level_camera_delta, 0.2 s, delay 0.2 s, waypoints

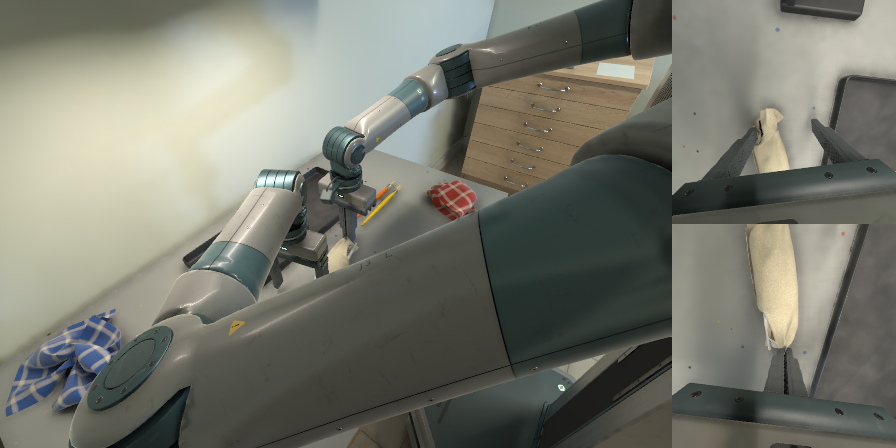R 5 583 591, 2 100 3, -81 -1 59, 3. L -104 564 416, 0 100 0, -92 0 40, 100. Base. Camera 1378, -3 67 74, 100 5 0

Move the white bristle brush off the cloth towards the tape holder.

R500500500500500500497 L500504499 B500499500
